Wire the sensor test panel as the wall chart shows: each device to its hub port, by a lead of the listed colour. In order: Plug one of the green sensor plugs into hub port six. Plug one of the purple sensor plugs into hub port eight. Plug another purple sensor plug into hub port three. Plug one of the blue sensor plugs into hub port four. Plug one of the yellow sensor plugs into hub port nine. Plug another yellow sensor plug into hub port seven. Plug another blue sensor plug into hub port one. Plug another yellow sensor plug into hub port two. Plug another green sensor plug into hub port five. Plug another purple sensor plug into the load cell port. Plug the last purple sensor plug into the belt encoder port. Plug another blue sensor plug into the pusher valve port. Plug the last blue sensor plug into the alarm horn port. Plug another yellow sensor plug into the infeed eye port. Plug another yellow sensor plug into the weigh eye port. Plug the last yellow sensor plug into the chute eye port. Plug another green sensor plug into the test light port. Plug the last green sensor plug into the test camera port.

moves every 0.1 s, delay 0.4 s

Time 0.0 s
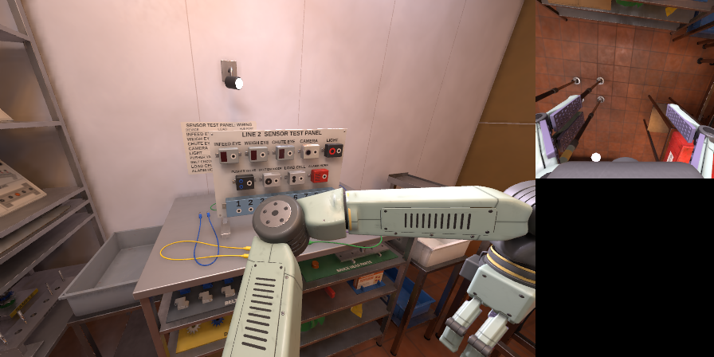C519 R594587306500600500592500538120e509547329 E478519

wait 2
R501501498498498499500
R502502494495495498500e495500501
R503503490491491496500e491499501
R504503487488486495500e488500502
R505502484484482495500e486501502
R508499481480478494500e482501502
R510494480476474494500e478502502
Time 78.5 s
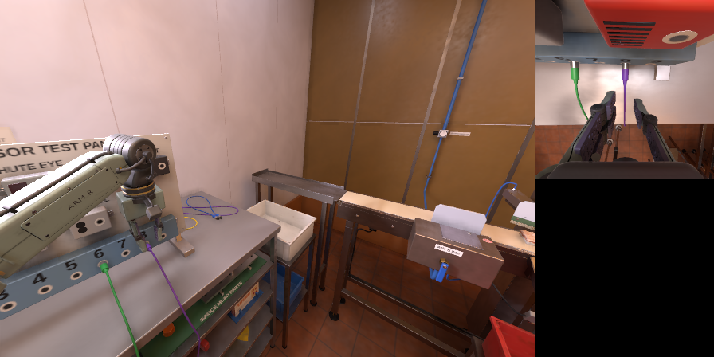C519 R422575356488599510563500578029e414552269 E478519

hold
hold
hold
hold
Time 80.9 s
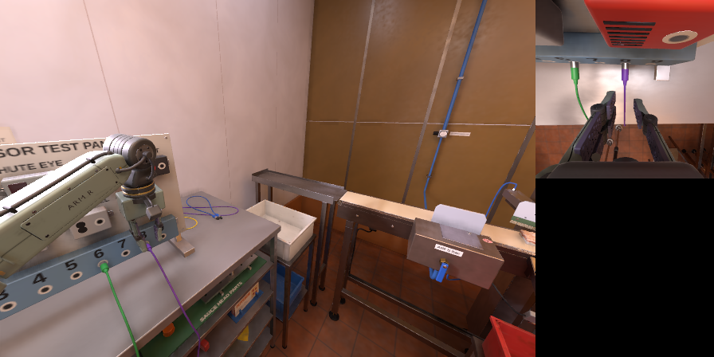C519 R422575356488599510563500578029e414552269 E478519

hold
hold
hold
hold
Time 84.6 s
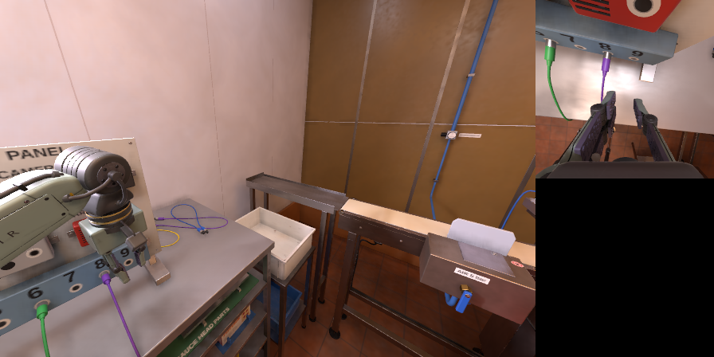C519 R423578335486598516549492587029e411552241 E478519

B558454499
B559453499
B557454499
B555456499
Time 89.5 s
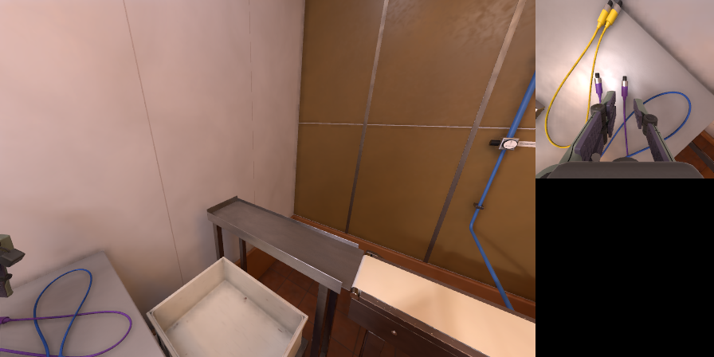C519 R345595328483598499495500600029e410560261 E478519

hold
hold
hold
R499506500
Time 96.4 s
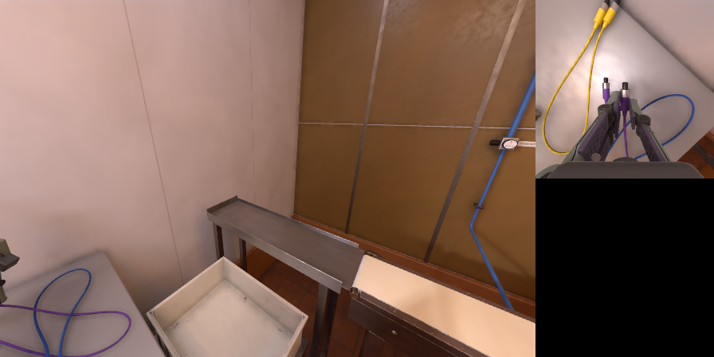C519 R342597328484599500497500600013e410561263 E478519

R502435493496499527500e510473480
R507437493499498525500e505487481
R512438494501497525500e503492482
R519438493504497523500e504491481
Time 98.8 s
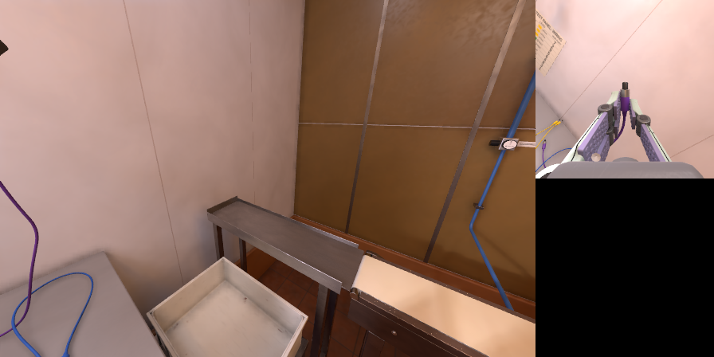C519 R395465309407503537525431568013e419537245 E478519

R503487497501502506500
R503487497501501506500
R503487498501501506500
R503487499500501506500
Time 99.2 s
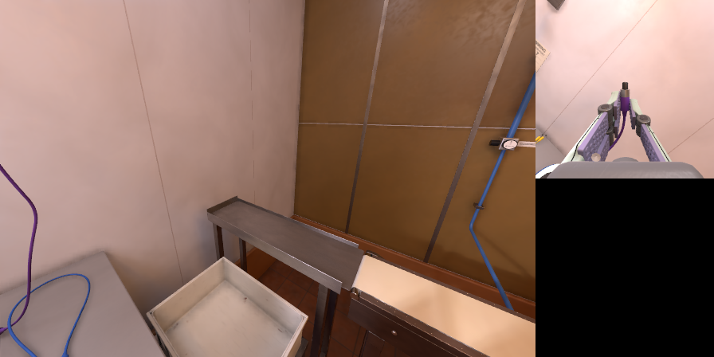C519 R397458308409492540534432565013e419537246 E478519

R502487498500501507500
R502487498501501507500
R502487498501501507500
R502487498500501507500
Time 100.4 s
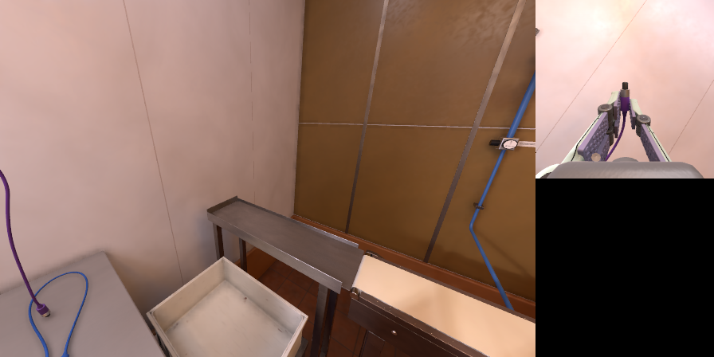C519 R400441305416467543554444563013e419538242 E478519

R502481498500498513500
R502475497499496517500
R502470497499495520500e495507506
R501466497500492524500e495507508
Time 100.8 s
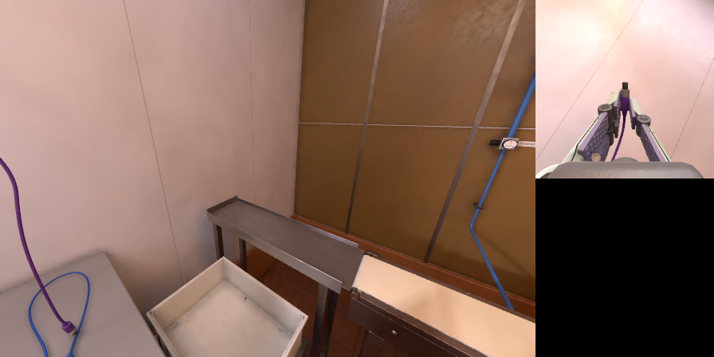C519 R400436305420457542560451564013e419538241 E478519

R501465497500490526500
R501464497500488527500
R501463497501486527500
R501465498502486525500
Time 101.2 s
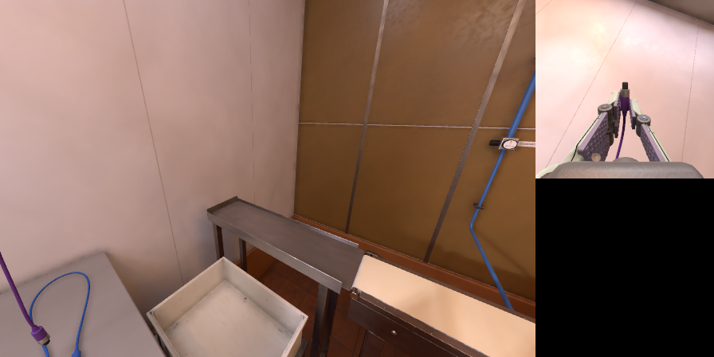C519 R401425303431439539566468568013e418540242 E478519

R501470500502487521500e502496516
R500478500502491514500
R500486500501494508500
R500492500
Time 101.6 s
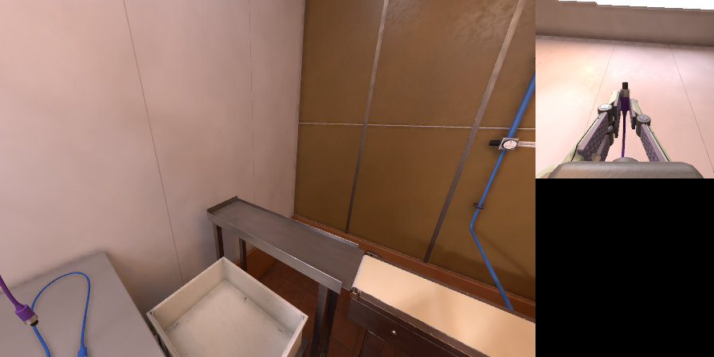C519 R401409302451417527560492580013e417540244 E478519

R500495500500499502500
hold
hold
hold
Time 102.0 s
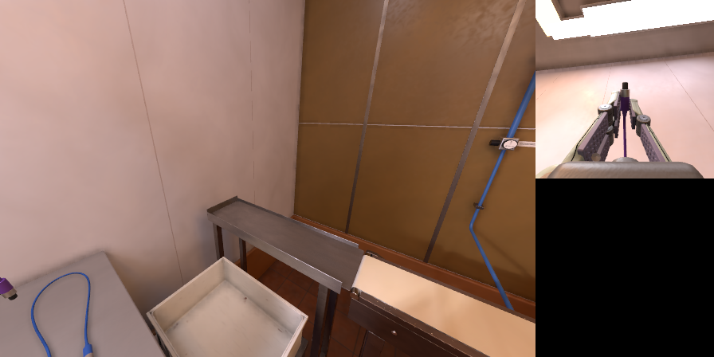C519 R401401302464409521550500586013e419538250 E478519

hold
hold
hold
hold
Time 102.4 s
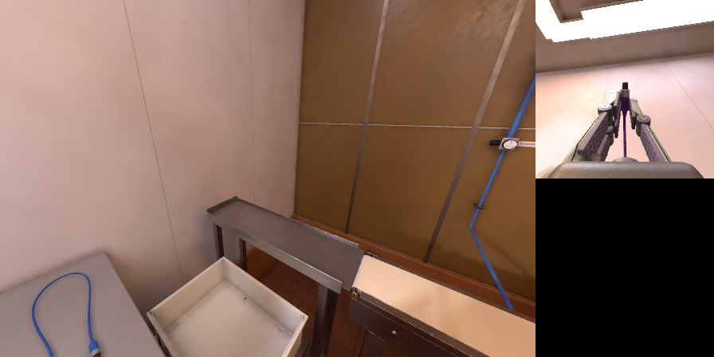C519 R401400302465409521550501586013e419538250 E478519

hold
hold
hold
hold
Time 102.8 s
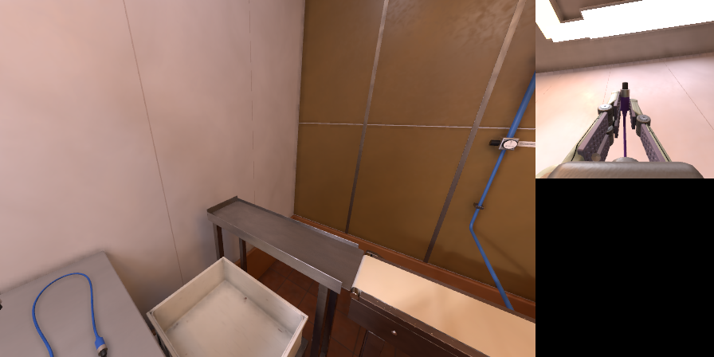C519 R401400302465409521550501586013e419538250 E478519

hold
hold
hold
hold
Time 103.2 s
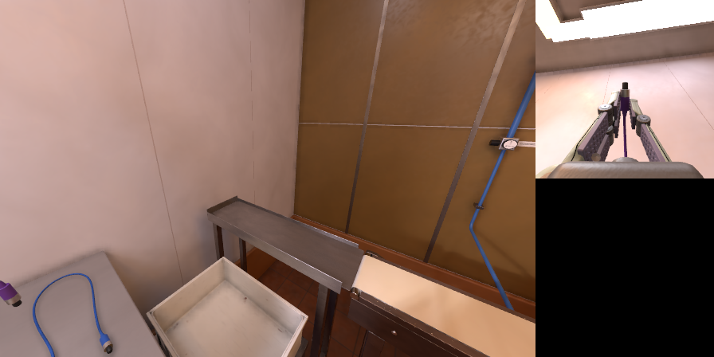C519 R401400302465409521550501586013e419538250 E478519

hold
hold
hold
hold
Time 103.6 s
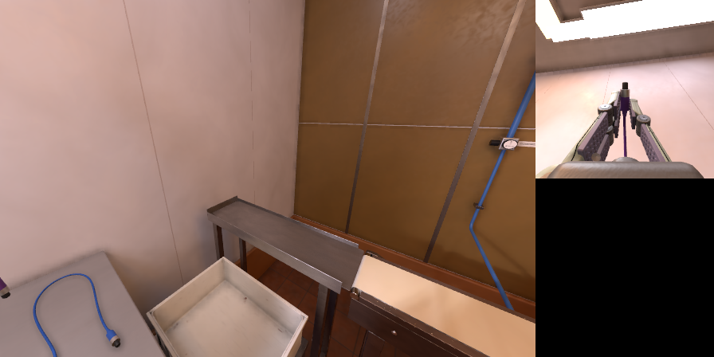C519 R401400302465409521550501586013e419538250 E478519

hold
hold
hold
hold
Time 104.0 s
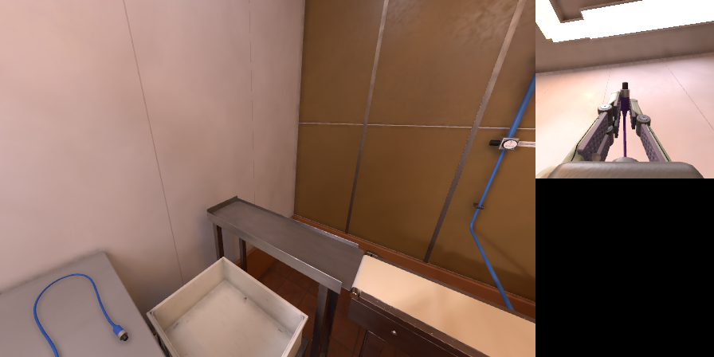C519 R401400302465409521550501586013e419538250 E478519

hold
hold
hold
hold
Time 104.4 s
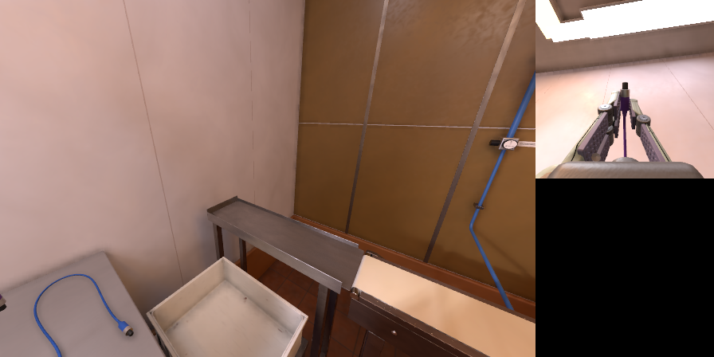C519 R401400302465409521550501586013e419538250 E478519

hold
hold
hold
hold
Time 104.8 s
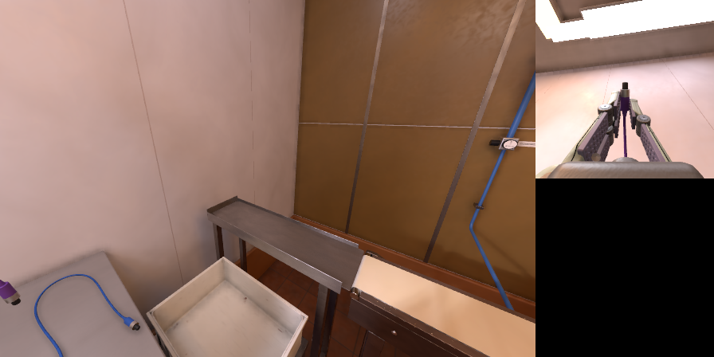C519 R401400302465409521550501586013e419538250 E478519

hold
hold
hold
hold
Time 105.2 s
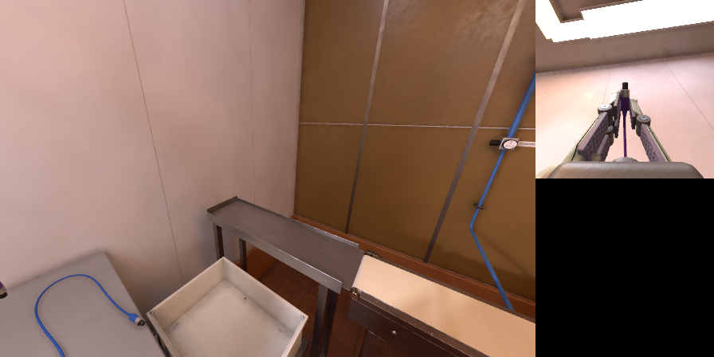C519 R401400302465409521550501586013e419538250 E478519

hold
hold
hold
hold
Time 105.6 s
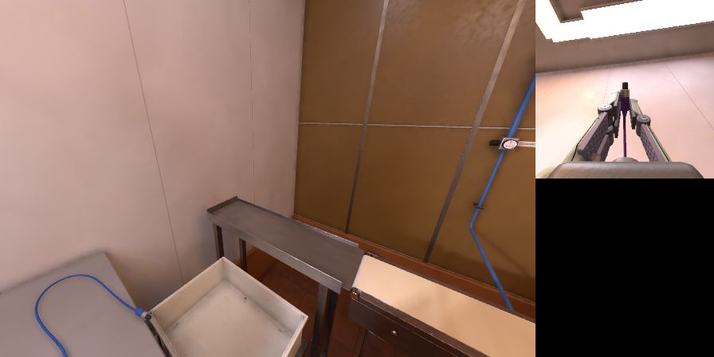C519 R401400302465409521550501586013e419538250 E478519

hold
hold
hold
hold
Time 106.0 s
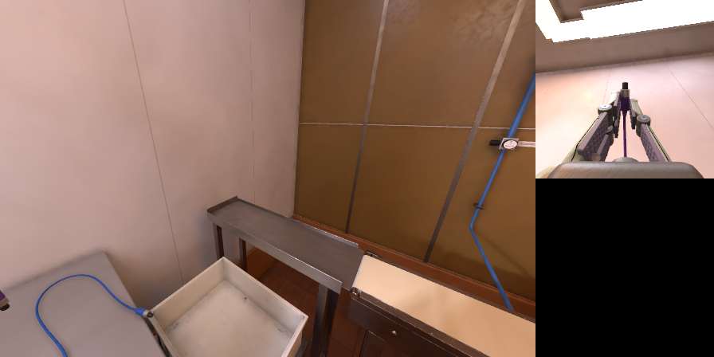C519 R401400302465409521550501586013e419538250 E478519

hold
hold
hold
hold
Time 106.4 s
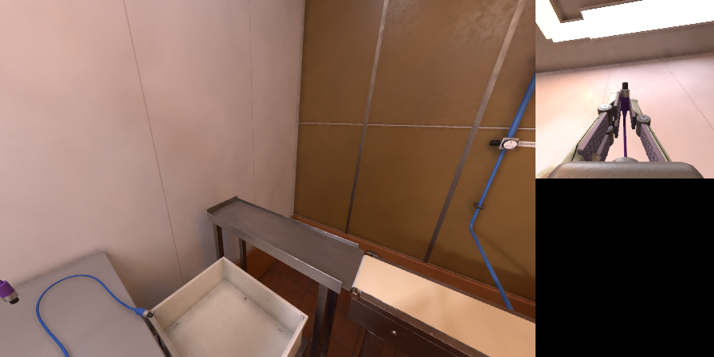C519 R401400302465409521550501586013e419538250 E478519

hold
hold
hold
hold
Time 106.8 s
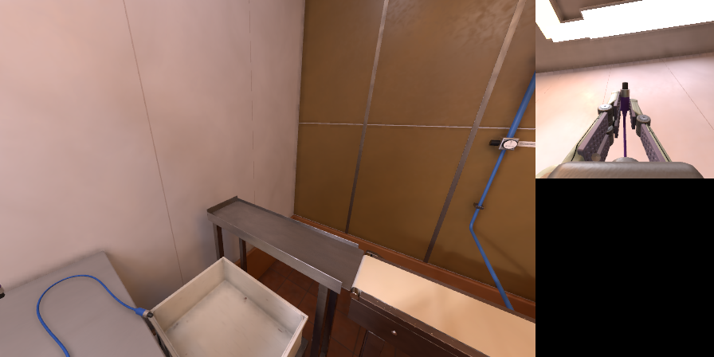C519 R401400302465409521550501586013e419538250 E478519

hold
hold
hold
hold
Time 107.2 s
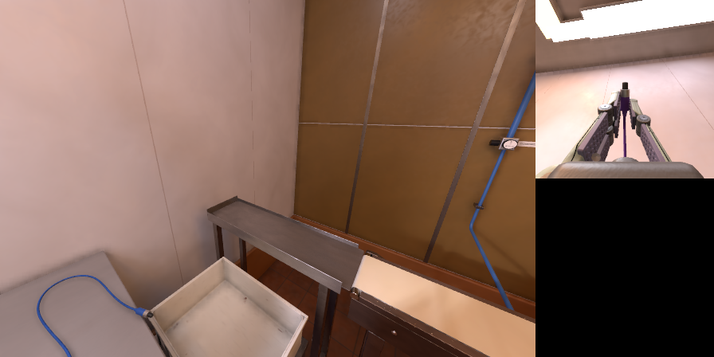C519 R401400302465409521550501586013e419538250 E478519

hold
hold
hold
hold
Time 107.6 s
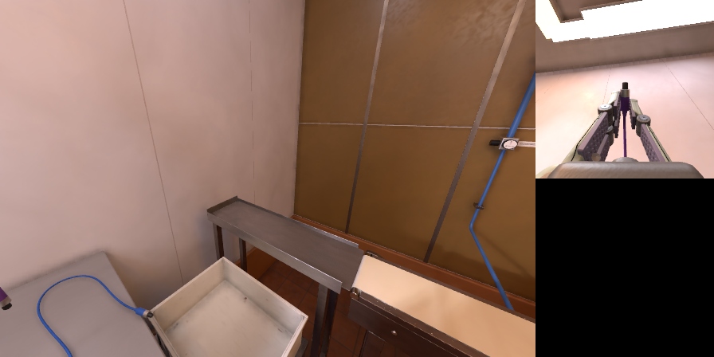C519 R401400302465409521550501586013e419538250 E478519

hold
hold
hold
hold
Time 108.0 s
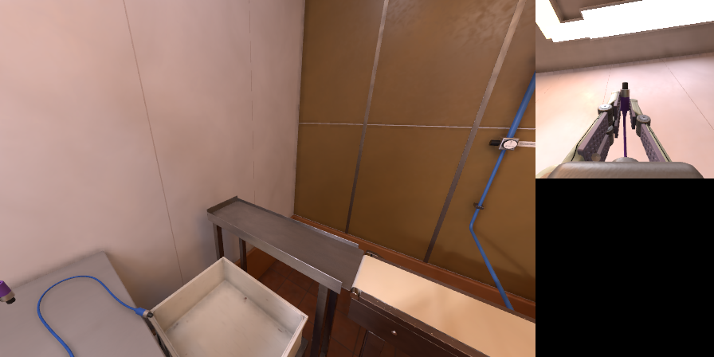C519 R401400302465409521550501586013e419538250 E478519

hold
hold
hold
hold
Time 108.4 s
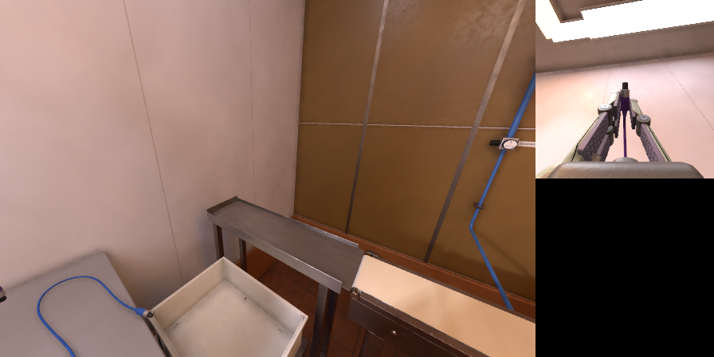C519 R401400302465409521550501586013e419538250 E478519

hold
hold
hold
hold
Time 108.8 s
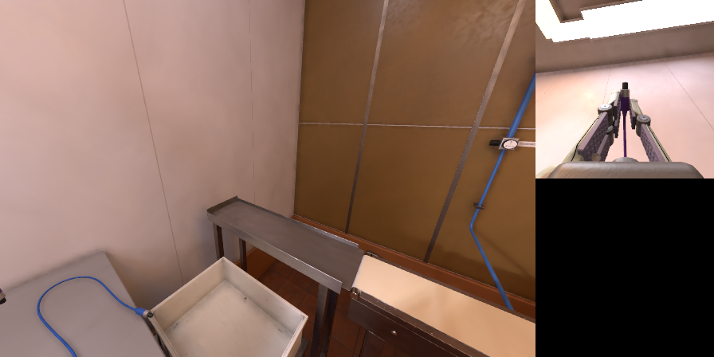C519 R401400302465409521550501586013e419538250 E478519

hold
hold
hold
hold
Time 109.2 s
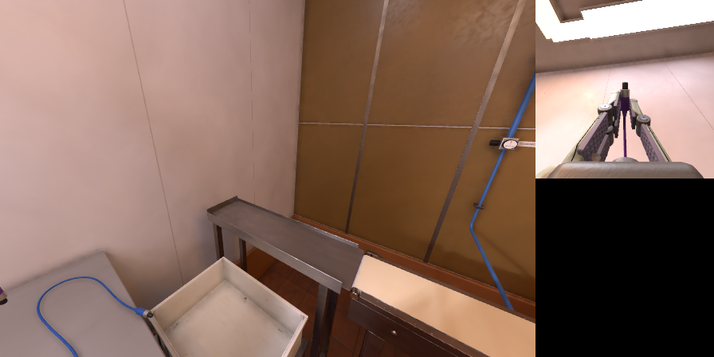C519 R401400302465409521550501586013e419538250 E478519

hold
hold
hold
hold
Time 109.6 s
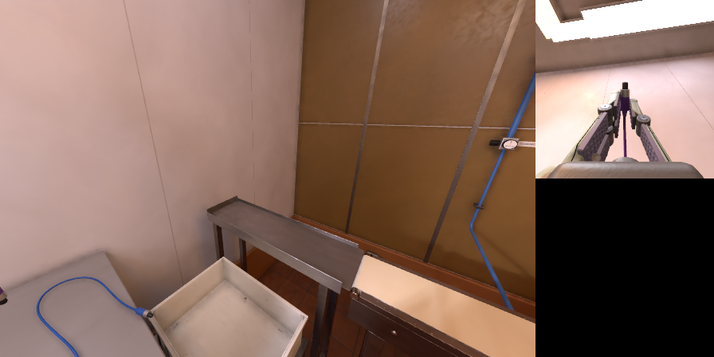C519 R401400302465409521550501586013e419538250 E478519

hold
hold
hold
hold
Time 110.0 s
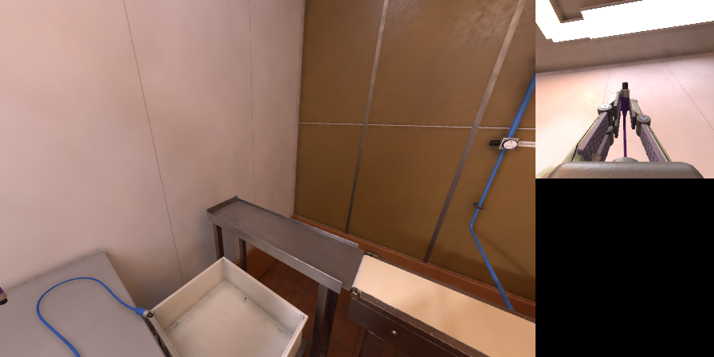C519 R401400302465409521550501586013e419538250 E478519

hold
hold
hold
hold
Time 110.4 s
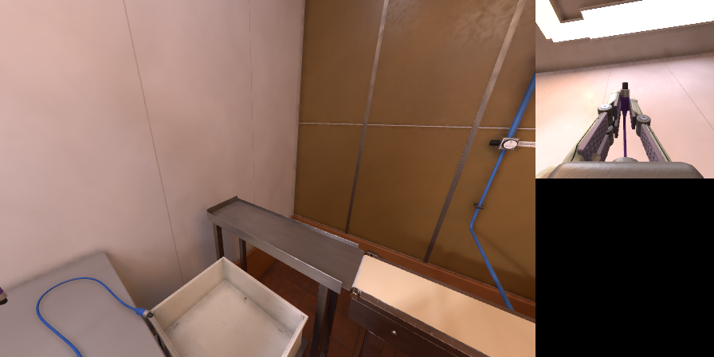C519 R401400302465409521550501586013e419538250 E478519

hold
hold
hold
hold
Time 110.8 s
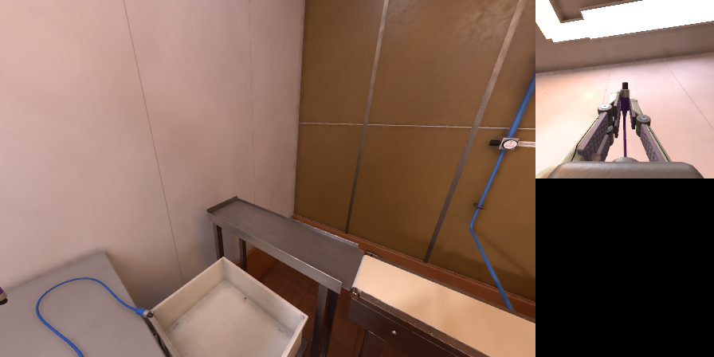C519 R401400302465409521550501586013e419538250 E478519

hold
hold
hold
hold
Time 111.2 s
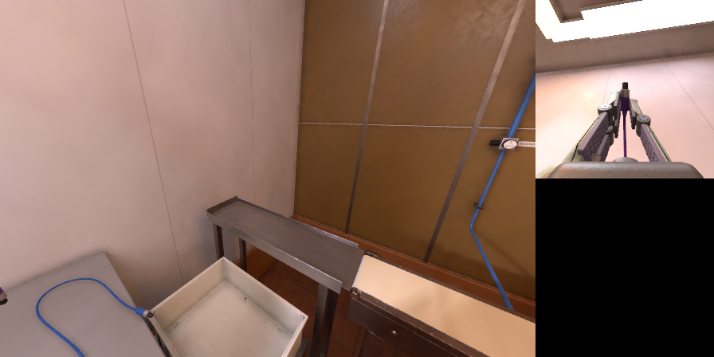C519 R401400302465409521550501586013e419538250 E478519

hold
hold
hold
hold
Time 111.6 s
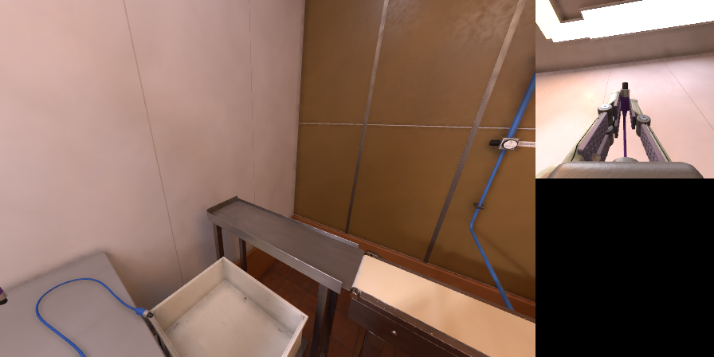C519 R401400302465409521550501586013e419538250 E478519

hold
hold
hold
R509502494500495501500
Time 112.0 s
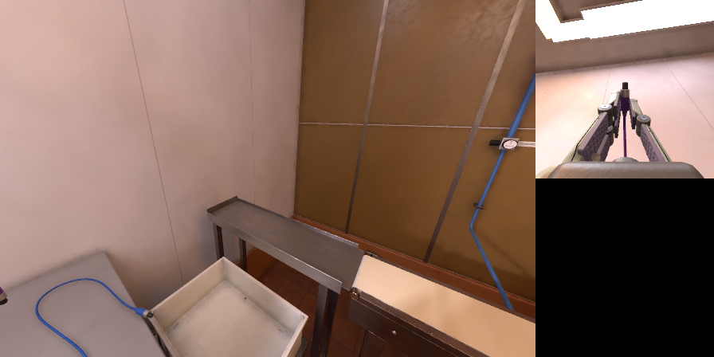C519 R401400302465409521550501586013e419538250 E478519

R520504488499489502500
R536504481497482504500e501499482
R547504477495477505500e500500488
R550504476495474506500e500500496
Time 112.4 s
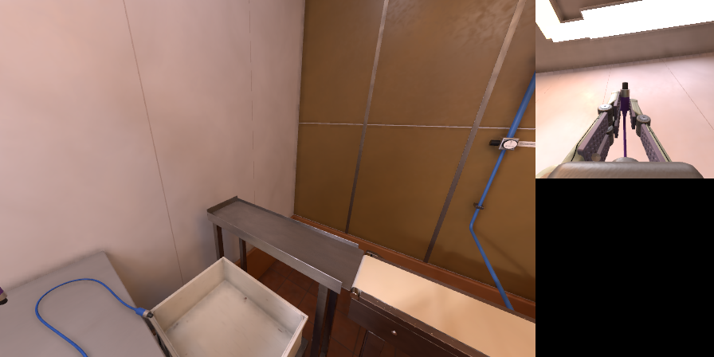C519 R402401302465409521550501587013e419538250 E478519

R551502477496473507500e501499499
R549500479497473508500e503495500
R546499482497474507500e503494504
R535499487498479506500e502497507
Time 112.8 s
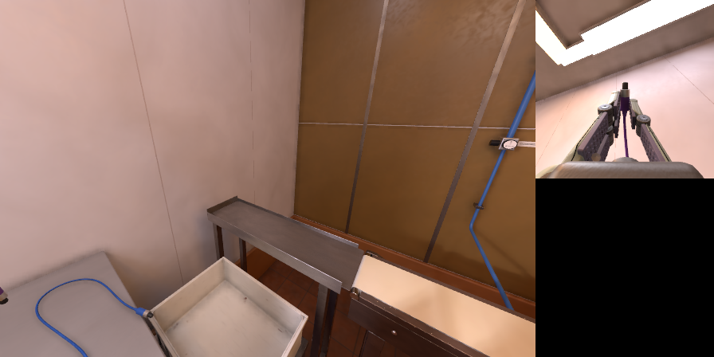C519 R420403293465407515520509598013e419538244 E478519

R523499492499486505500e502497503
R511499496499493503500e501498499
Re501498499
hold
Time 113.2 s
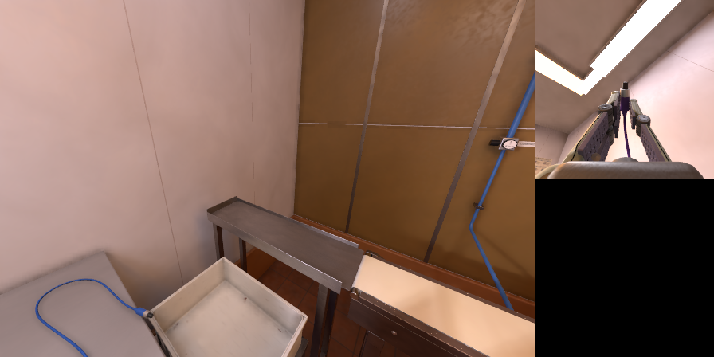C519 R436403286470405509486513598013e419537244 E478519

hold
hold
hold
hold
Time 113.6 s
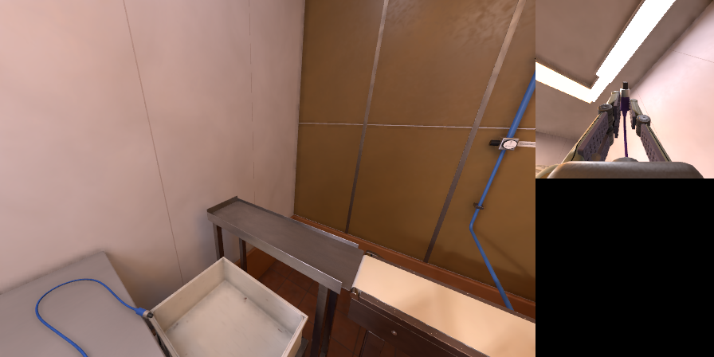C519 R441403284472404507477514596013e420536245 E478519

Re497504512
Re495507522
Re496507524
R500500500
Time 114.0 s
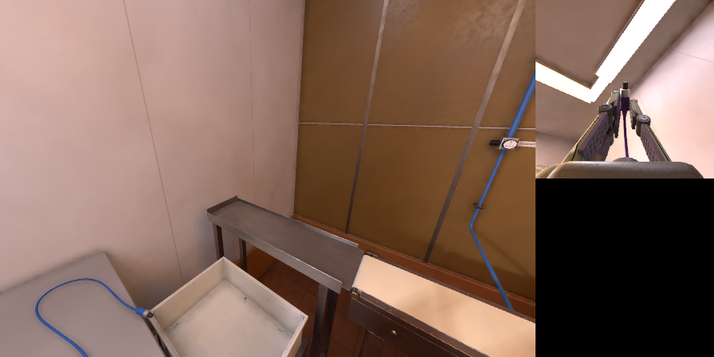C519 R441403284472404507477514596013e420536245 E478519

hold
hold
hold
hold
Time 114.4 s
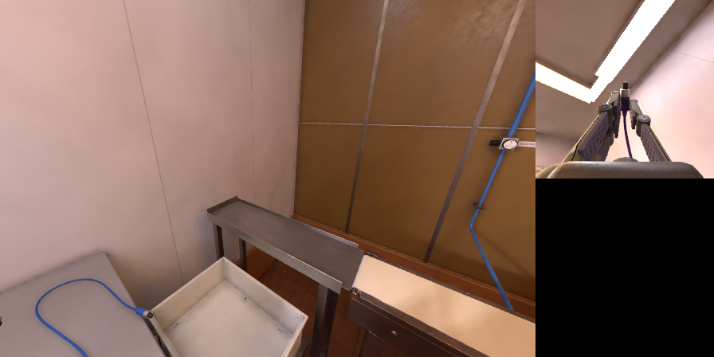C519 R441403285472404508477514596013e419538251 E478519

B499501504
B496504512
B492507523
B488510535
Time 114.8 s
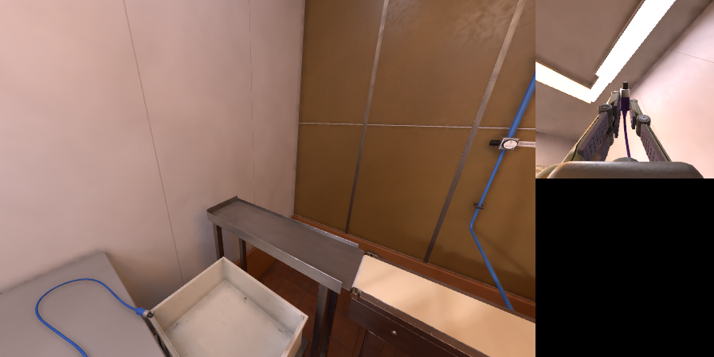C519 R441403284472404507477514596013e419538252 E478519

B484513545
B481516554
B478518563
B475520571
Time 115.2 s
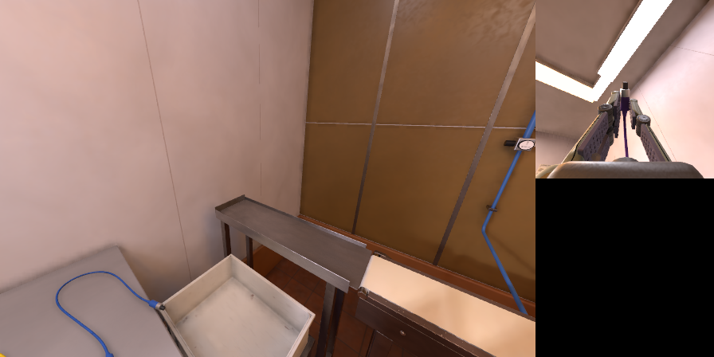C519 R441403285472404507477514596013e420538254 E478519

B473521575
B473521577
B472521579
B472521580
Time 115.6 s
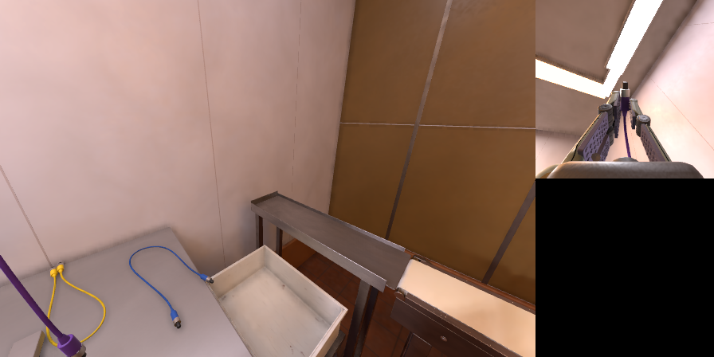C519 R441403285472404507477514596013e421538256 E478519

B472522579
B474521574
B475520570
B478517564
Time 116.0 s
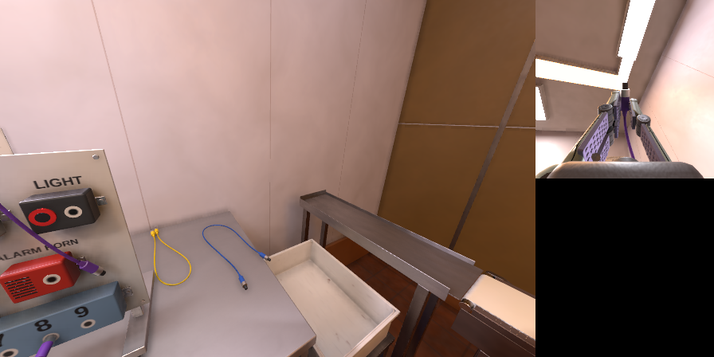C519 R441403285472404507477514596013e419538252 E478519

B481515556
B484513546
B487511537
B492507525
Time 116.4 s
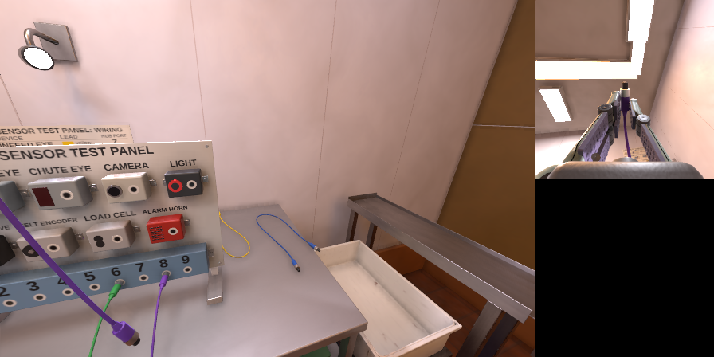C519 R441403284472404507477514596013e419538252 E478519

B496504513
hold
hold
hold
